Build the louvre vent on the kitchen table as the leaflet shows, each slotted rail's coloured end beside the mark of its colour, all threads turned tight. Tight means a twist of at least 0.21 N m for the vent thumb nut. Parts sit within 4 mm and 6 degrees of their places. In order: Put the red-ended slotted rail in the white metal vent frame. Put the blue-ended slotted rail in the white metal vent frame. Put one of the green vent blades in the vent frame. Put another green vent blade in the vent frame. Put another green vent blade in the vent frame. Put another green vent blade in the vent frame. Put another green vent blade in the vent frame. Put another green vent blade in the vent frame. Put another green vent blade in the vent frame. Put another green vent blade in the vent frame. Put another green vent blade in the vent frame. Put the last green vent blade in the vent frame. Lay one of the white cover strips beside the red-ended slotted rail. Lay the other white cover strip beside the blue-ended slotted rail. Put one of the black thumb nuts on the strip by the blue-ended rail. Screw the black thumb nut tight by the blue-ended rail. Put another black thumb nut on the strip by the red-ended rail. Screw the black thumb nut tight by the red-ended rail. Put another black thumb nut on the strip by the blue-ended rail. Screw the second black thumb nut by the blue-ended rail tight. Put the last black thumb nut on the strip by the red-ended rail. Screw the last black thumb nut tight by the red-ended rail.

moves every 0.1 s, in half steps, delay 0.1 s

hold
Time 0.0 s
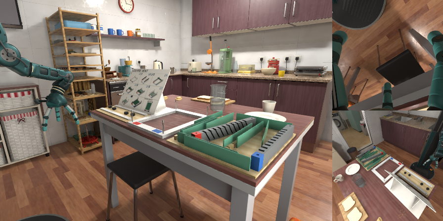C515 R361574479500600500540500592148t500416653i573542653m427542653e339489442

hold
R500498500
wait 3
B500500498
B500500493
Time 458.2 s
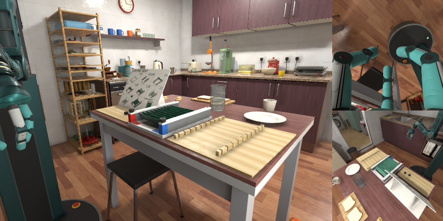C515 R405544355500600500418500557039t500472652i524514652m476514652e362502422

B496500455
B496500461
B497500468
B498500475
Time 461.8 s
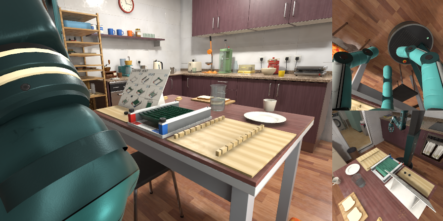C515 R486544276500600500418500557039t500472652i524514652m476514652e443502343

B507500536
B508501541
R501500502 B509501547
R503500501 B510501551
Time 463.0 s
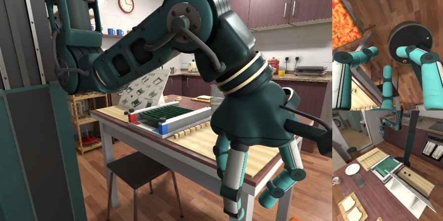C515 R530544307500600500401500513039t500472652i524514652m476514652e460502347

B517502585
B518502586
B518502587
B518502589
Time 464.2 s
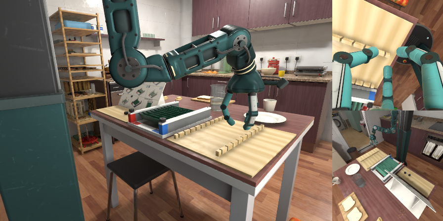C515 R557544387500600500419500441039t500472652i524514652m476514652e479502367

B517502584
B516502582
B515502580
B515502577
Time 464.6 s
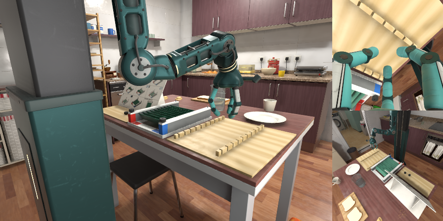C515 R553544414500600500436500423039t500472652i524514652m476514652e482502376

B515502573
B514502569
B513502565
B512502561
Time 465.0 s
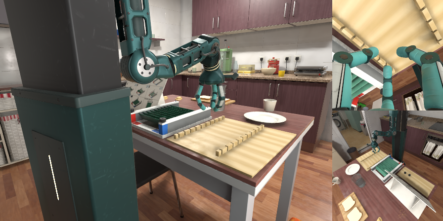C515 R544544436500600500453500412039t500472652i524514652m476514652e482502384

B511502556
B510502551
B509502547
B508502542
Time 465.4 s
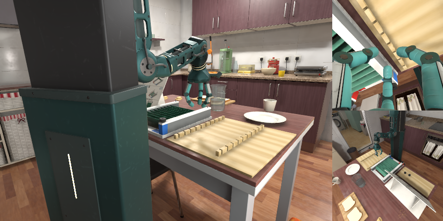C515 R534544451500600500467500405039t500472652i524514652m476514652e481502390

B507502537
R502500498 B506502531
B504502525
B503502520
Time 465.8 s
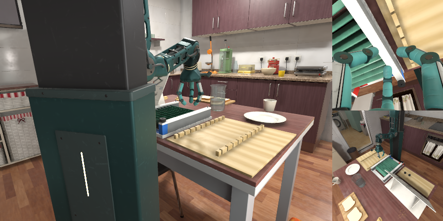C515 R527544459500600500477500403039t500472652i524514652m476514652e480502394

B502502515
B501502510
hold
hold
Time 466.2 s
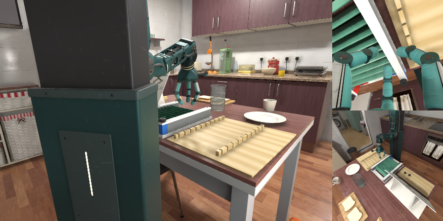C515 R525544462500600500480500402039t500472652i524514652m476514652e480502395

hold
hold
hold
hold
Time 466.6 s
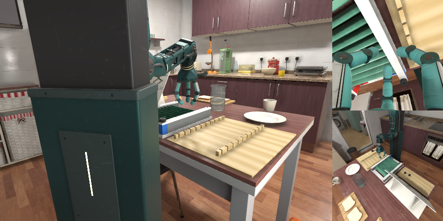C515 R524544462500600500480500402039t500472652i524514652m476514652e479502395

R488500508500496500500 B500500500
R474500518500492500500
R453500533500486500500
R435500545500482500500
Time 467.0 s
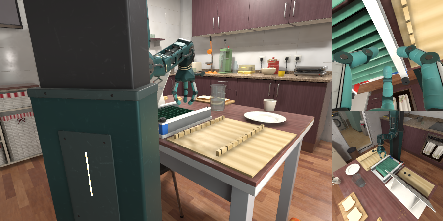C515 R521544464500600500484500401039t500472652i524514652m476514652e479502395

R419500555500476500500
R413500559500474500500
R411500562500474502500
R411500564502474502500
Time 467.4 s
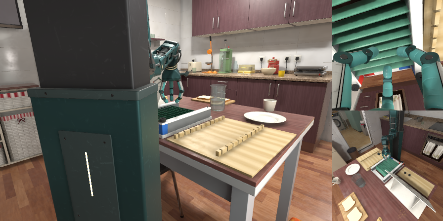C515 R504544475501600499501499400039t500472652i524514652m476514652e480502397

R411500564502474502500
R409498564502474502500
R409498562500474502500
R409500562500472500500
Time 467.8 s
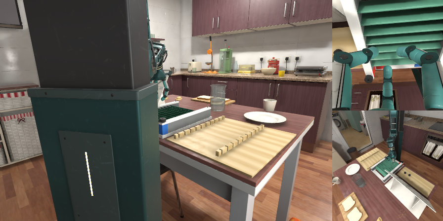C515 R486544488500600500519500402039t500472652i524514652m476514652e480501406

R411500562502474500500
R411500562502474502500
R413500562500474502500
R411498564500474502500
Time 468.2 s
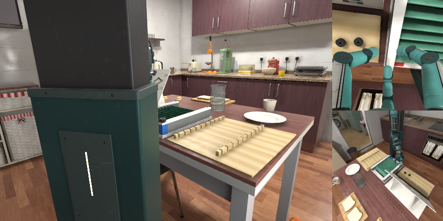C515 R470545499501600500535500406039t500472652i524514652m476514652e477498417

R409498562502474502500
R411498562502474502500
R417500558500474500500
R425498551500478500500
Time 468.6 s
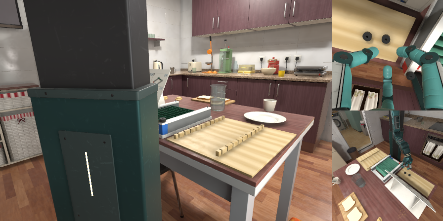C515 R449544513500600499554499416039t500472652i524514652m476514652e471492431

R445500539502484502500
R462498527502488502500
R482500512
R494498504
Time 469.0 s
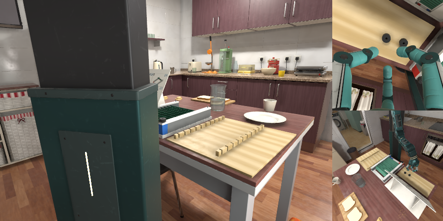C515 R438544520500600500563499422039t500472652i524514652m476514652e466485442

hold
hold
hold
hold
R500510500e500510498
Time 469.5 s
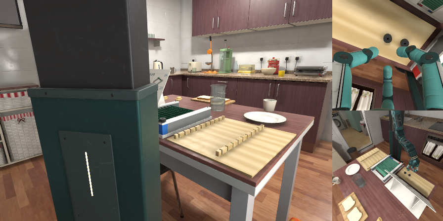C515 R438544520500600500563500422039t500472652i524514652m476514652e465485443

R500524500e500526500
R500540498e500542500
R500552500e500546500
R500558500e500546500
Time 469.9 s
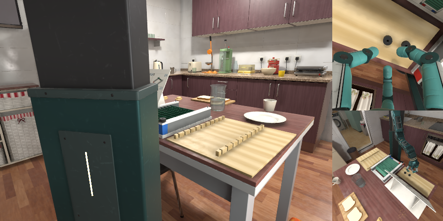C515 R438550520500600500563500422039t500472652i524514652m476514652e465489443

R500552500e500544500
R500544500e500544500
R500542500e500544500
R500540500e500546500
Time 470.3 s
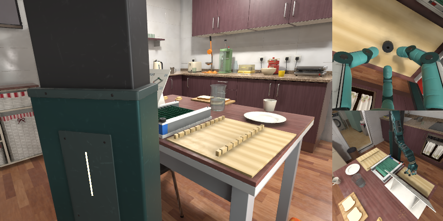C515 R438561520500600500563500422039t500472652i524514652m476514652e465499443

R500530500e500544500
hold
hold
hold
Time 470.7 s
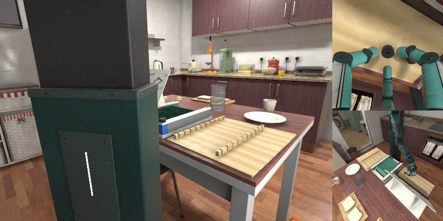C515 R438566520500600500563500422039t500472652i524514652m476514652e465507443

hold
hold
R500514500
R502526500
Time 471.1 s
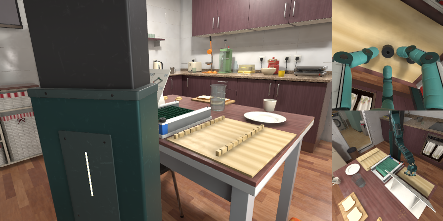C515 R438566520500600500563500422039t500472652i524514652m476514652e465506443

R502530500
R502528500
R500518500
hold
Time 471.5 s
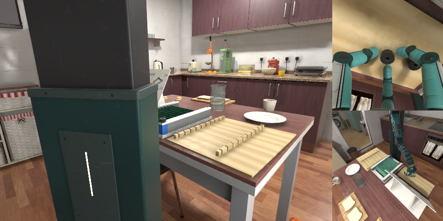C515 R438572520500600500563500422039t500472652i524514652m476514652e465506443

R500500500
Rt500502500i498499500m502499500
Rt500504500i496498500m504497500
Rt500504500
Rt500504500i496498500m504497500
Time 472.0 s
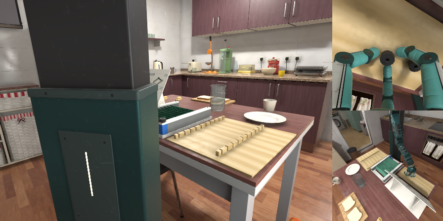C515 R438572520500600500563500422034t500475652i522513652m478513653e465506443

Rt500504500i496498500m504497500
Rt500504500i496498500m504497500
Rt500504500i496498500m505497500
Rt500499500i499500500m501499500
Rt500504498i493496497m507496497
